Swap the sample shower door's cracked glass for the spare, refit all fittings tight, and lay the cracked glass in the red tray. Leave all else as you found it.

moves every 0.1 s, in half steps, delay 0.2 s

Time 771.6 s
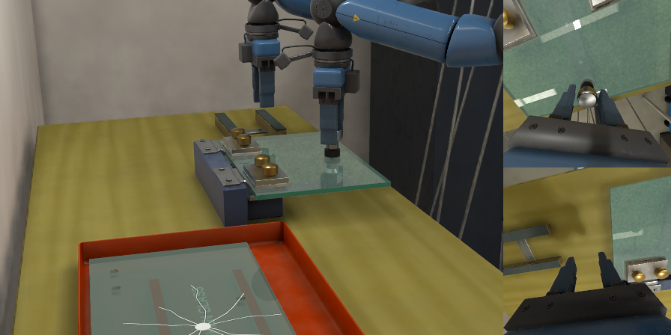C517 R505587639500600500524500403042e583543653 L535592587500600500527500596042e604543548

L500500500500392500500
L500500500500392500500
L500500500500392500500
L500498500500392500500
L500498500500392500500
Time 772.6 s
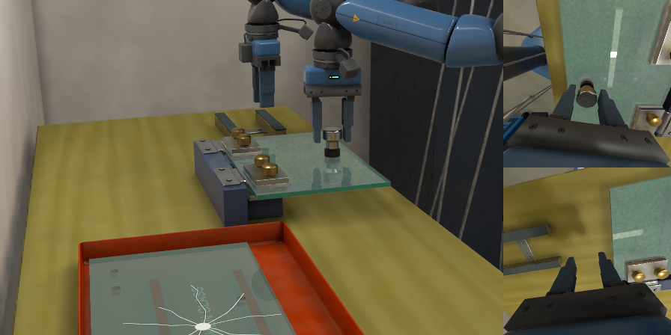C517 R505587639500600500524500403042e583543653 L535592587500600500403500474042e604543548

L500498500500392500500
L502498501500392500500
L502500501502392501500
L500500500502392501500
L500500500500390500500
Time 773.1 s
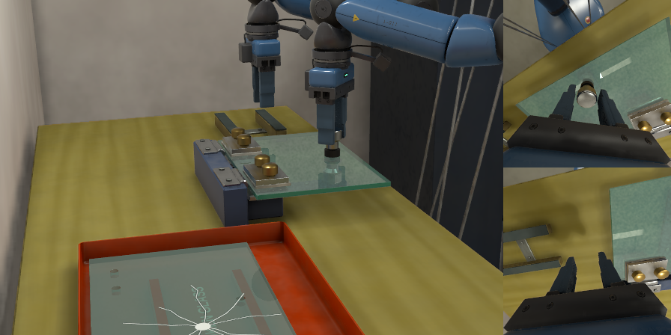C517 R505587639500600500524500403042e583543653 L535592587500600500464500407042e604543548

L500500500500392500500
L500500500500392500500
L500498500500392500500
L500498500500392500500
L500500500502392501500
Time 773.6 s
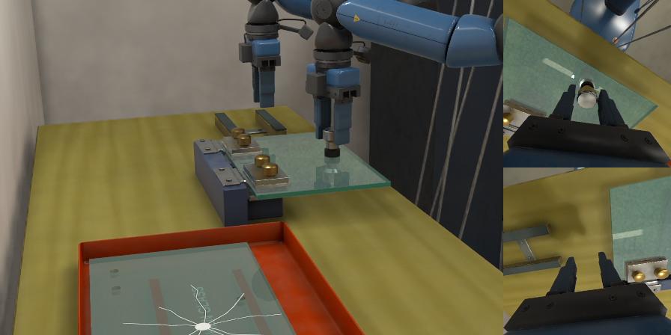C517 R505587639500600500524500403042e583543653 L535593587500600500563500422042e604543548

L500500500502392501500
L500500500500392500500
L500500500500390500500
L500500500500392500500
L500498500500400500478
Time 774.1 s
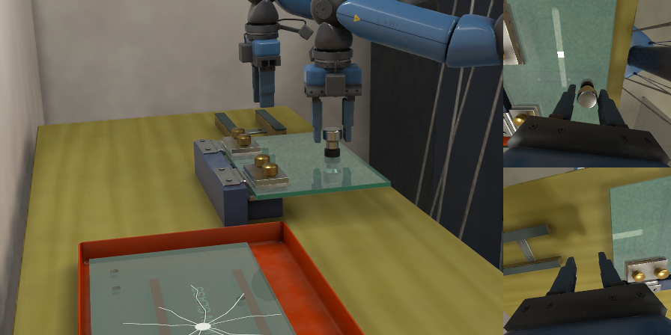C517 R505587639500600500524500403042e583543653 L535592587500600500599500515042e604543548

L500498500500438500500
hold
L500500500500496500500
hold
hold
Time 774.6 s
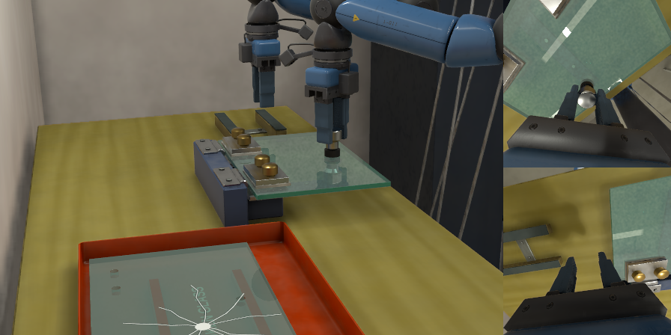C517 R505587639500600500524500403042e583543653 L535592587500600500566500575033e604543548

hold
hold
L500500500500548500500
L500500500500594500500
L500500500500606500500
L500500500500608500500
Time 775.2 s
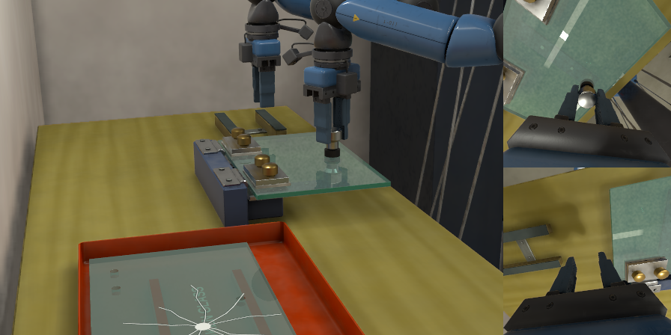C517 R505587639500600500524500403042e583543653 L535592587500600500583500556033e604543548

L500500500500610500500
L498500499500610500500
L498500499500608500500
L498500499500608500500
L498500499500608500500
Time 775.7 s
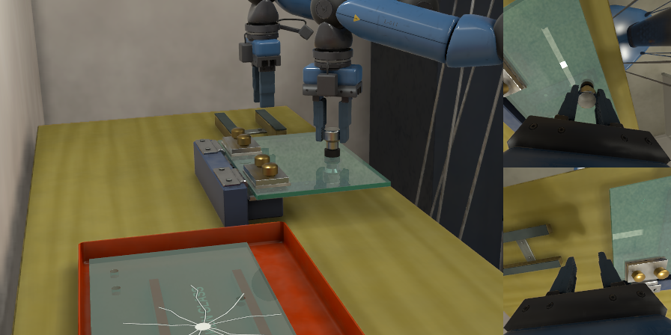C517 R505587639500600500524500403042e583543653 L535592587500600500590500457033e604543548

L498500499500608500500
L498500499500608500500
L498500499500608500500
L498500499500608500500
L498500499500610500500
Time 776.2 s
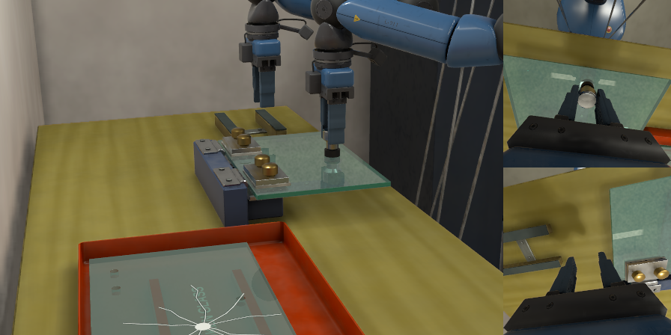C517 R505587639500600500524500403042e583543653 L535592587500600500508500400033e604543548

L497500500500610500500
L499500502500608500500
L499500502500608500500
L499500502500608500500
L499500502500608500500
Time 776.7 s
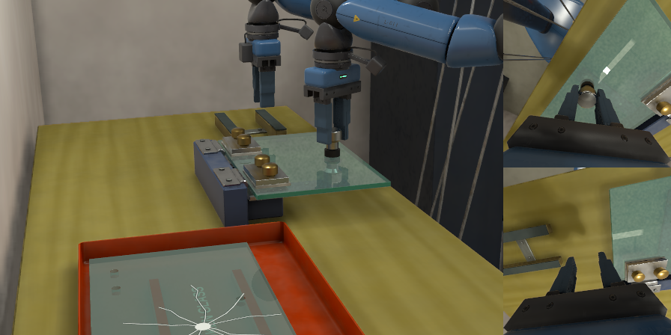C517 R505587639500600500524500403042e583543653 L535592587500600500418500443033e604543548

L499500502500610500500
L500500500500610500500
L500500500500608500500
L500500500500608500500
L500500500500608500500
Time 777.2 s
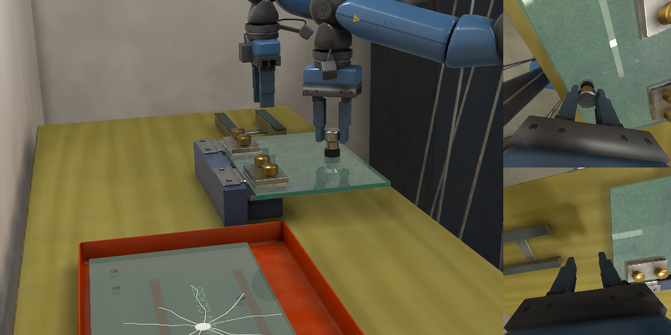C517 R505587639500600500524500403042e583543653 L535593587500600500410500543033e604543548

L500500500500608500500
L500500500500608500500
L500500500500608500500
L500500500500602500510
L500500500500562500500
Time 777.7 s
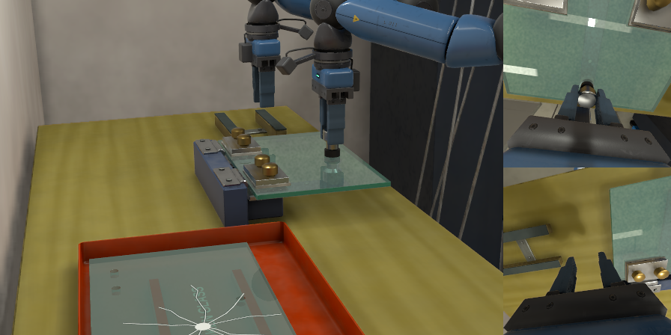C517 R505587639500600500524500403042e583543653 L535593587500600500491500600033e604543548

L500500500500520500500
hold
L500500500500492500500
L500500500500454500500
L500500500500412500500
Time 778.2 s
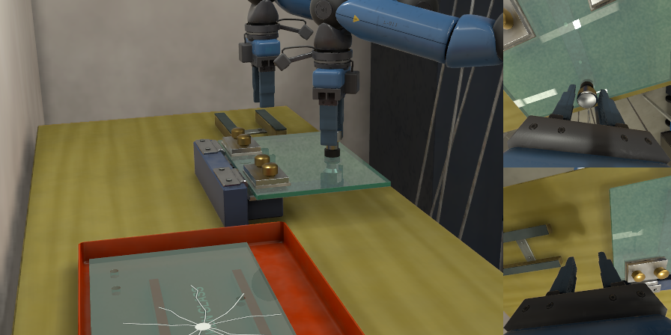C517 R505587639500600500524500403042e583543653 L535593587500600500529500596043e604543548

L500498500500394500500
L500498500500392500500
L500500500500392500500
L502500501500392500500
L502500501500392500500
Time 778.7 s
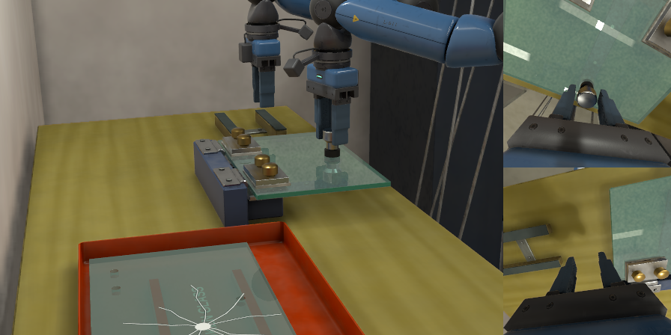C517 R505587639500600500524500403042e583543653 L535593587500600500445500584043e604543548

L501500498500392500500
L501500498500392500500
L500498500500392500500
L500498500500392500500
L500500500500392500500
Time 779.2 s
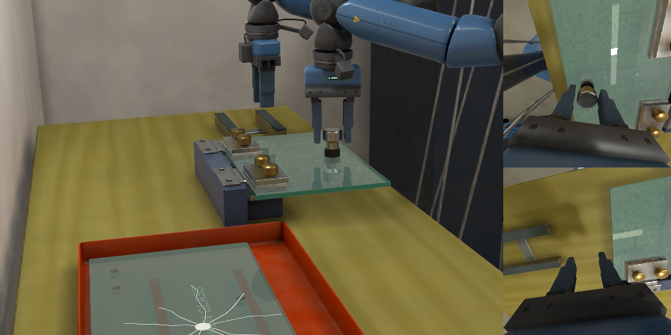C517 R505587639500600500524500403042e583543653 L535593587500600500400500495043e604543548

L500500500500392500500
L500500500500392500500
L500500500500392500500
L500500500500392500500
L500500500500392500500
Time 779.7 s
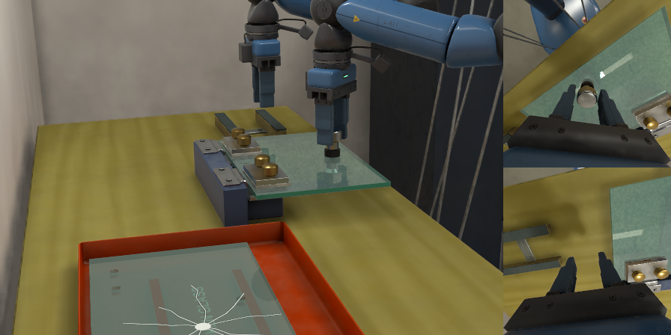C517 R505587639500600500524500403042e583543653 L535593587500600500454500411043e604543548

L500500500500392500500
L500498500500390500500
L500498500500390500500
L500500500502392501500
L502500501502392501500
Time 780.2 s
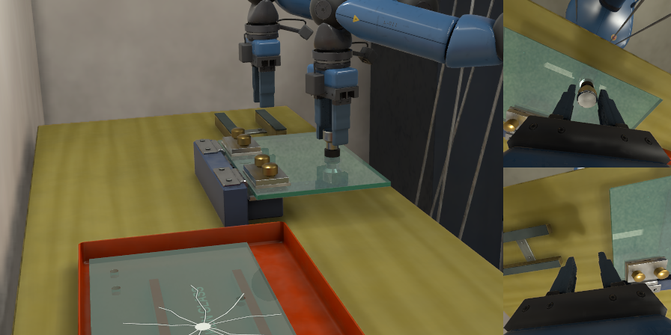C517 R505587639500600500524500403042e583543653 L535593587500600500554500416043e604543548

L502500501500392500500
L500500500500392500500
L500500500500392500500
L500498500500392500500
L500498500500392500500
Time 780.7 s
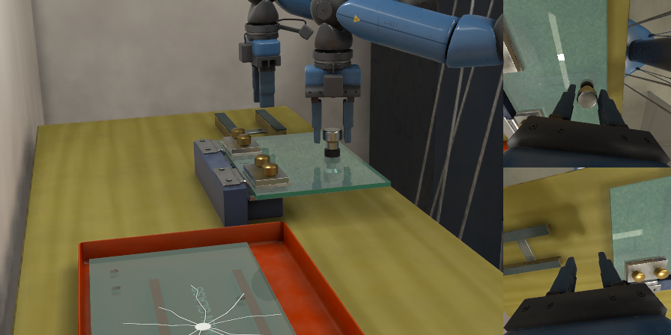C517 R505587639500600500524500403042e583543653 L535593587500600500600500505043e604543548

L500500500500400500478
L500500500500438500500
L500500500500478500500
hold
hold
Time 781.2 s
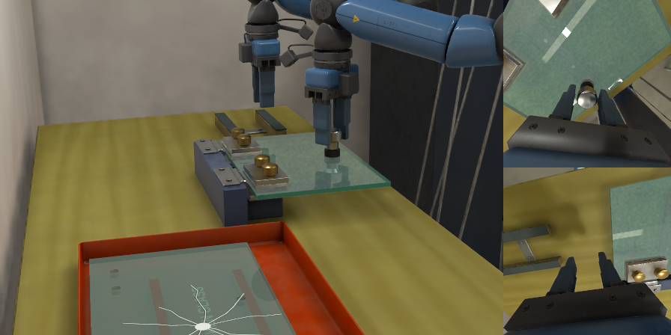C517 R505587639500600500524500403042e583543653 L535593587500600500566500575043e604543548

hold
hold
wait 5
L500500500500546500500
L500502500500594500500
L500502500500608500500
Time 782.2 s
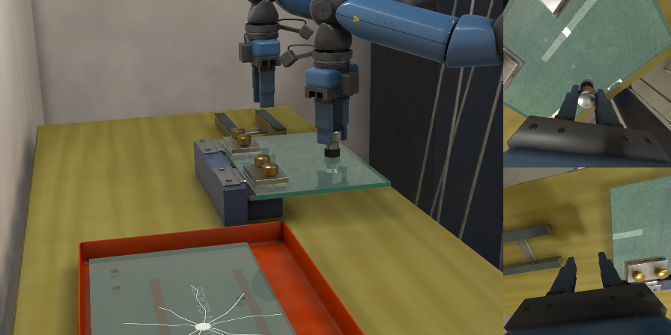C517 R505587639500600500524500403042e583543653 L535593587500600500570500571033e604543548

L500500500500608500500
L500500500500608500500
L500500500500608500500
L498500499500608500500
L498500499500608500500
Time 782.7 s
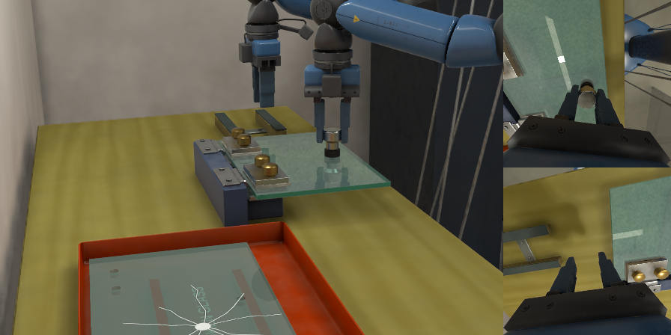C517 R505587639500600500524500403042e583543653 L535593587500600500597500477033e604543548

L498500499500608500500
L498502499500608500500
L498500499500608500500
L498500499500608500500
L498500499500608500500
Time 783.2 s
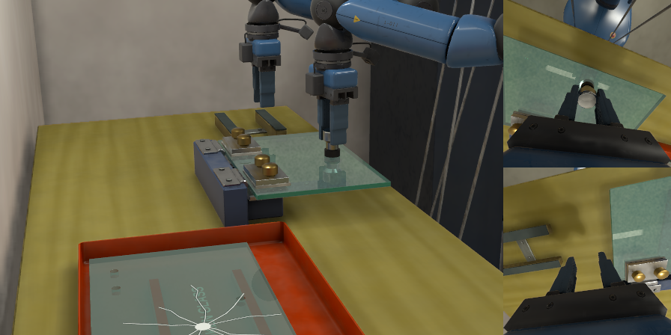C517 R505587639500600500524500403042e583543653 L535593587500600500529500404033e604543548

L500500500500608500500
L500500500500610500500
L500500500500610500500
L500500500500608500500
L500500500500608500500
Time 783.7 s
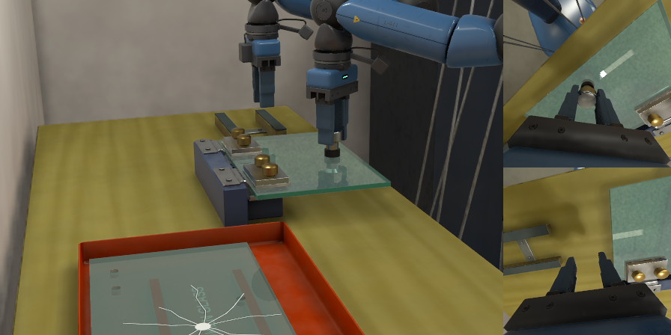C517 R505587639500600500524500403042e583543653 L535593587500600500424500435033e604543548

L500500500500608500500
L500500500500608500500
L500500500500608500500
L500500500500608500500
L500500500500610500500
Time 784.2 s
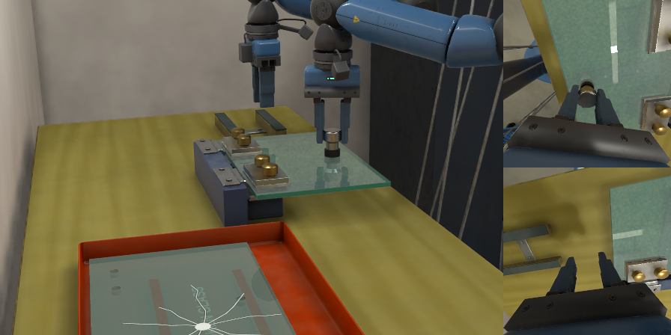C517 R505587639500600500524500403042e583543653 L535593587500600500403500523033e604543548

L500500500500608500500
L500500500500608500500
L500500500500608500500
L500500500500610500500
L500500500500602500510
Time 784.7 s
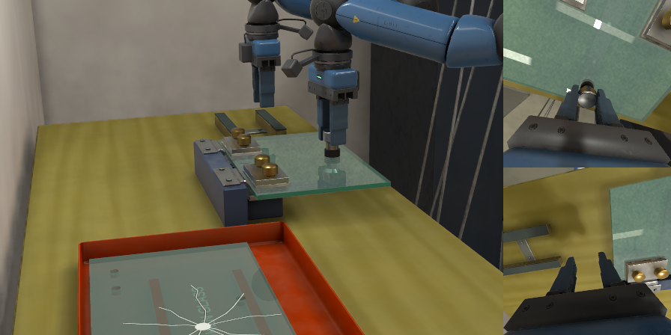C517 R505587639500600500524500403042e583543653 L535593587500600500471500596033e604543548

L500500500500562500500
L500500500500520500500
hold
L500500500500492500500
L500500500500454500500
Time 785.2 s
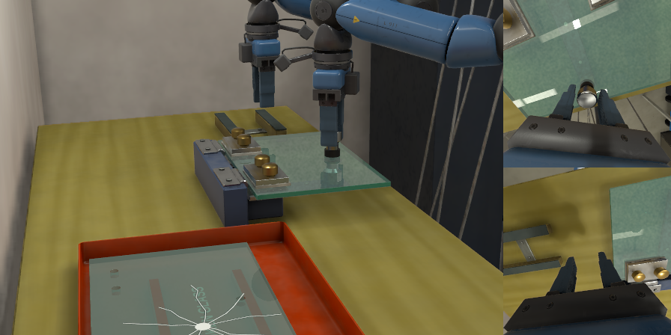C517 R505587639500600500524500403042e583543653 L535593587500600500529500596043e604543548

L500500500500412500500
L500500500500396500500
L500500500500392500500
L500500500500392500500
L501500498500392500500
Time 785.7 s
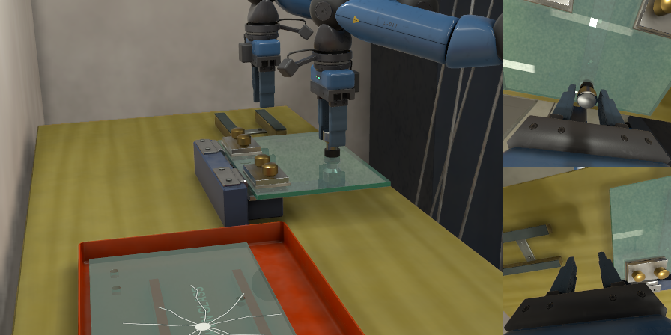C517 R505587639500600500524500403042e583543653 L535593587500600500464500593043e604543548

L501498498500392500500
L500498500500390500500
L500500500500390500500
L500500500500392500500
L502500501500392500500
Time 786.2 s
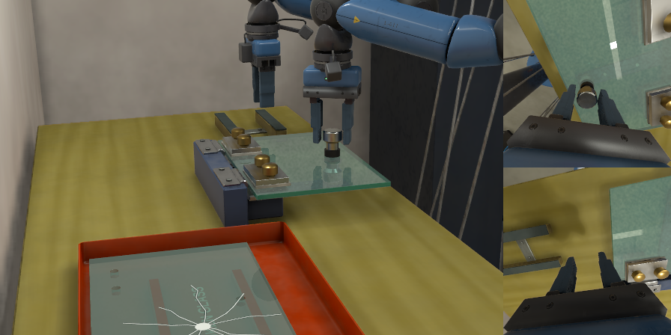C517 R505587639500600500524500403042e583543653 L535593587500600500401500516043e604543548

L502500501500392500500
L500500500500392500500
L500498500500392500500
L500498500500392500500
L500500500500392500500
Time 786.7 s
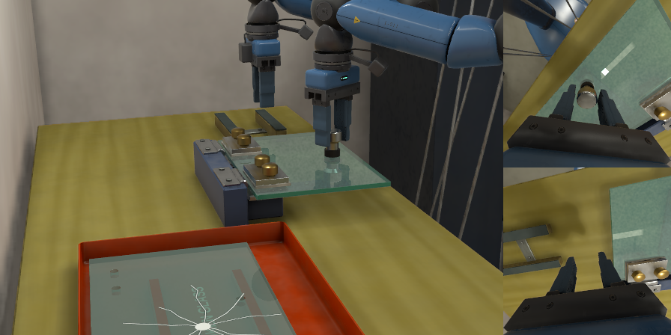C517 R505587639500600500524500403042e583543653 L535593587500600500437500422043e605543548

L500500500500392500500
L500500500500392500500
L500500500502392501500
L500500500502392501500
L500498500500392500500
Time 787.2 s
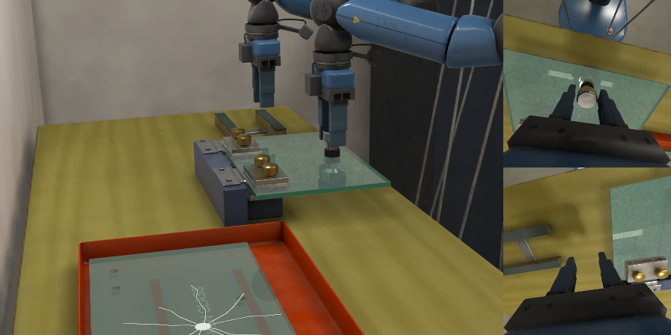C517 R505587639500600500524500403042e583543653 L535593587500600500535500406043e604543548

L500498500500392500500
L500500500500392500500
L500500500500392500500
L500500500502392501500
L500500500502392501500
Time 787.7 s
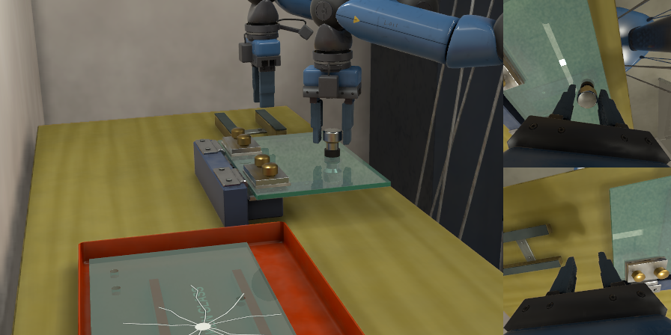C517 R505587639500600500524500403042e583543653 L535593587500600500599500484043e604543548

L500500500500392500500
L500498500500400500478
L502500501500438500500
L502500501500478500500
hold
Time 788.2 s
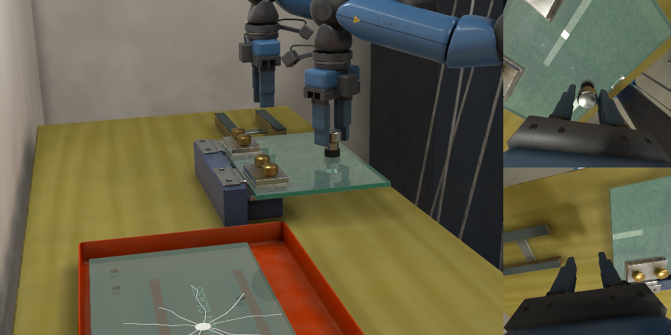C517 R505587639500600500524500403042e583543653 L535593587500600500567500574043e604543548

hold
hold
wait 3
L501500498500546500500
L501500498500594500500
L501500498500606500500
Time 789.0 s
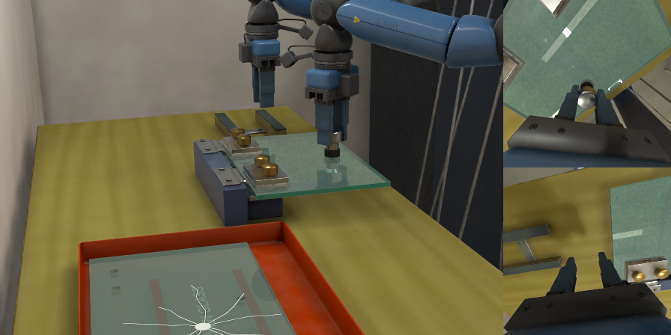C517 R505587639500600500524500403042e583543653 L535593587500600500566500575032e604543548

L500500500500608500500
L500500500500608500500
L498500499500608500500
L498500499500610500500
L498500499500608500500
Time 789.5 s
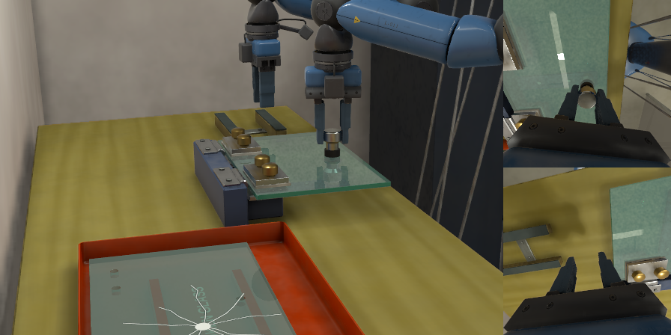C517 R505587639500600500524500403042e583543653 L535593587500600500599500487032e605543548

L498500499500608500500
L498500499500608500500
L498500499499608502500
L498500499499608502500
L498500499500608500500
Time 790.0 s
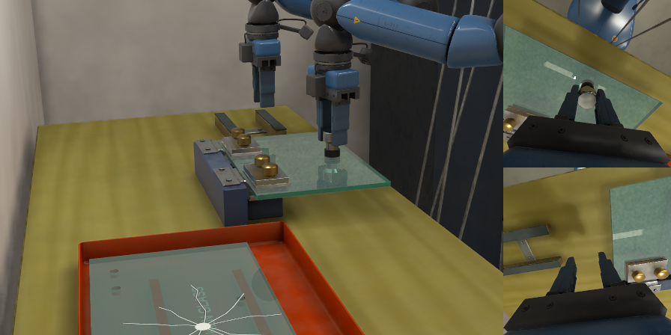C517 R505587639500600500524500403042e583543653 L535593587500600500539500408032e604543548

L498500499500608500500
L498500499499608502500
L498500499499610502500
L500500500499610502500
L500500500499610502500
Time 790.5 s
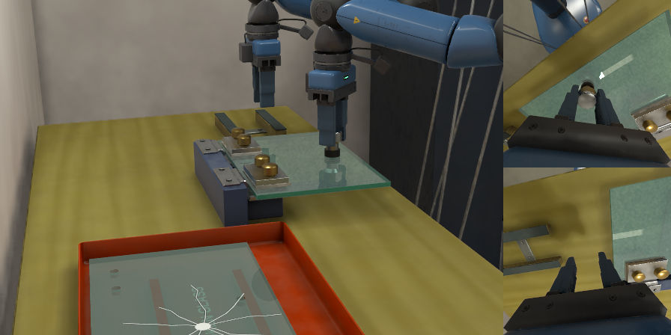C517 R505587639500600500524500403042e583543653 L535593587500600500440500420032e604543548

L500500500500610500500
L500500500500614500500
L500500500500614500500
L500500500500604500500
L500500500500566500500
